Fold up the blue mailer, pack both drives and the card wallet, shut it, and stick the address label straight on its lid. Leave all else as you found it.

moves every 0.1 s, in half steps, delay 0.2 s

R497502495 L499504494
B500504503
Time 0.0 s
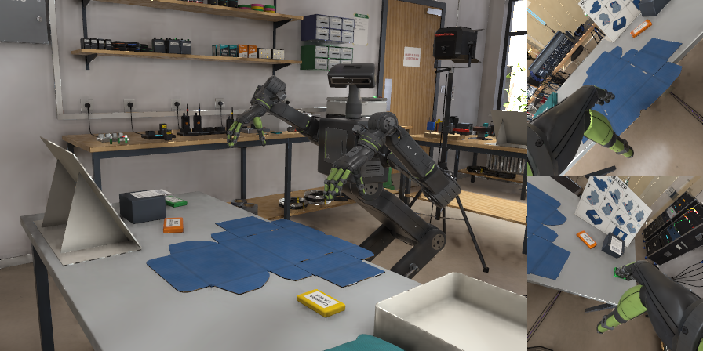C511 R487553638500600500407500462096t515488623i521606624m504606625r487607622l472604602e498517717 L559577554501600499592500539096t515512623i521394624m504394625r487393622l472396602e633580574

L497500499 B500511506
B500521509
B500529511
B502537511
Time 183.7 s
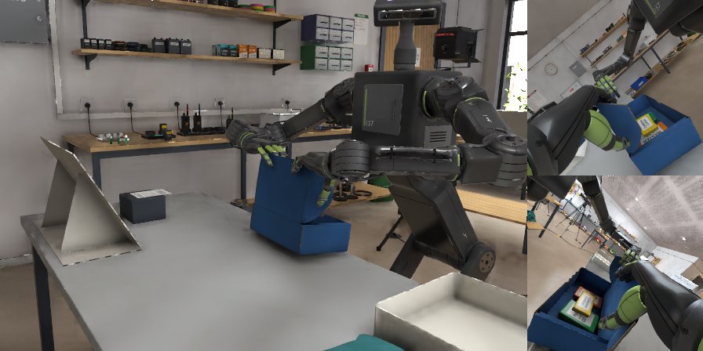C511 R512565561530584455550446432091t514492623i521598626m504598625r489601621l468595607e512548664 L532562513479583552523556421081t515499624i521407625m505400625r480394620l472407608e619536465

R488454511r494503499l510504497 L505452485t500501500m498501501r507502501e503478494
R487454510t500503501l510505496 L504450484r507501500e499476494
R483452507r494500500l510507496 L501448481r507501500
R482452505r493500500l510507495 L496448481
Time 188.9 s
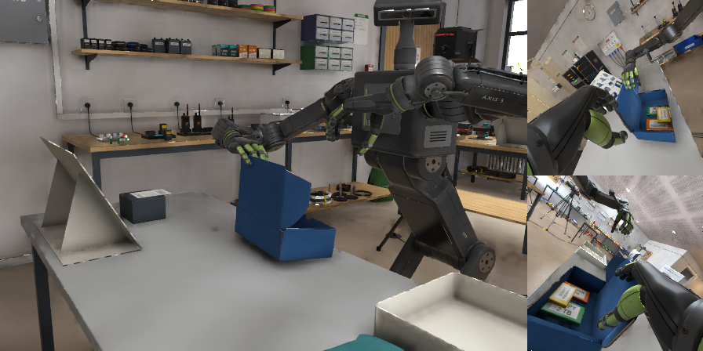C511 R498565549526584452542446427093t515493624i521601626m504600625r487603621l470598605e508548652 L547532491469591526575540448050t515486624i521420625m504421625r488420621l473418609e652511464

R495510499r496500500
Rr496499500l505503499
Rr496498500l505501500
R502498503l505501499
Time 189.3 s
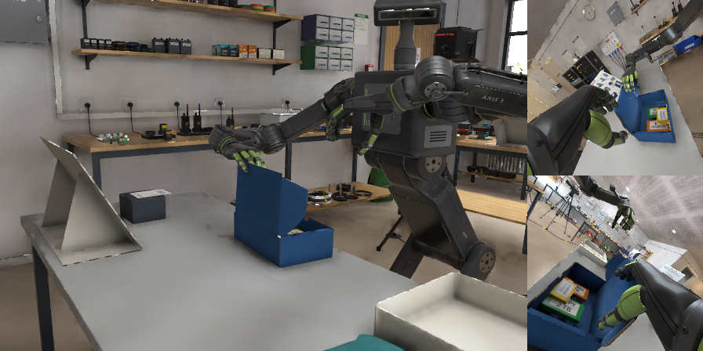C511 R496569548526584452542446428093t515493624i521601626m504600625r487604621l470599605e508549649 L547532491469591526575540448050t515486624i521420625m504421625r488420621l473418609e652511464

Rr497498501l505502499
Rl506501500
Rr497498501l506500500
R499496503l505501499
Rr497499500
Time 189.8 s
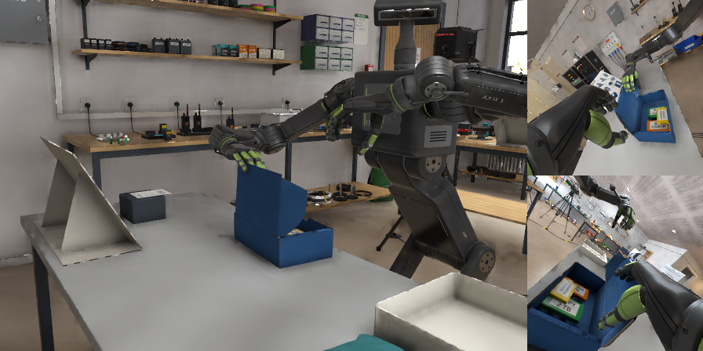C511 R496569548526584452542446427093t515493624i521601626m504600625r487602622l470599605e509550650 L547532491469591526575540448050t515486624i521420625m504421625r488420621l473418609e652511464

Rr497499500
Rl504504498
hold
Rl504505498 L495512515495504499500t500511500i500490500m500489500r500489500l500493500
L480546541482510497500t500513500i500487500m500487500r500487500l500490499
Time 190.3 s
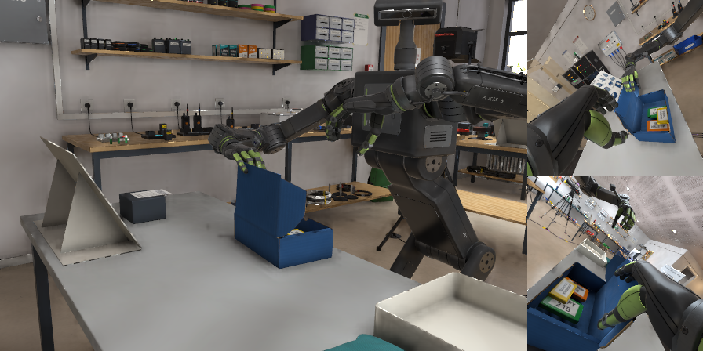C511 R496569548526584452543446427093t515493624i521601626m504600625r487601622l470598606e508549649 L547532491469591526575540448050t515486624i521420625m504421625r488420621l473418609e652511464

Rt500501500l504504498 L469572562472516495500r500489500e443524484
L465578568469520495500
Rt500500499 L465578568467520496500l500497499
R502498503t500499500 L465580568468520497500
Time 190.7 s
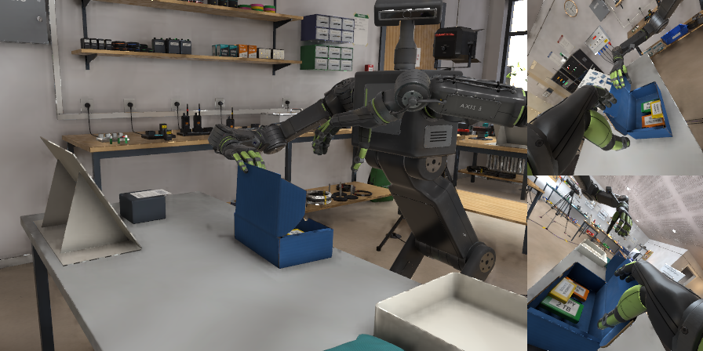C511 R496569548526584452542446427092t515493625i521601626m504600625r487602622l470599605e508549649 L542544500474595515571530436074t514498624i521408625m504408625r487408622l473409608e645515463

Rl504503498 L467578567468520497500
L466578566468520497500
Rr498498500 L463572565476516498500
L459560561487508498500e417530516
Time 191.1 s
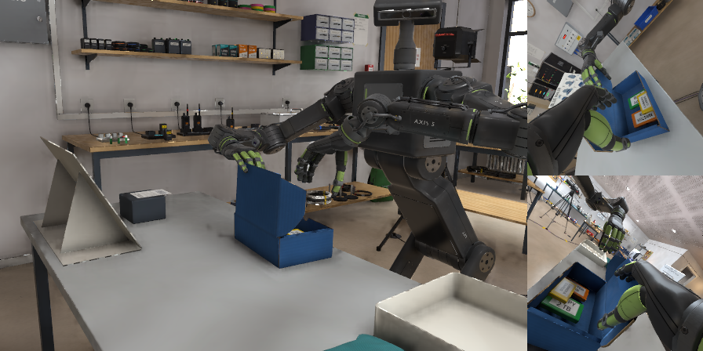C511 R496569548526584452542446427093t515492624i521601626m504600625r487602621l470600604e508549650 L534562513478597496560510421076t515499624i521408625m504408625r487407622l473406608e627523461

L456552555e427532521
L455548554e434536526
Rl505501499 L460552546
Rr498497501l505500500 L464558525
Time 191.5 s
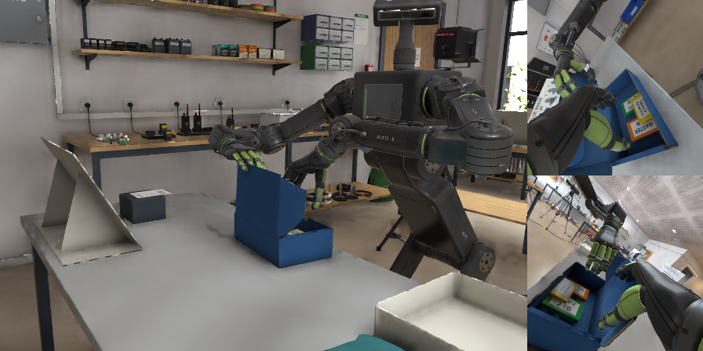C511 R496569548526584452542446427093t515493624i521601626m504600625r487602621l470601604e508550650 L525576526479597489556502417076t515499624i521408625m504408625r487407622l473406607e609531465

L472564507
Rl506499501 L476568495
Rl507498501 L483562491
L493544495
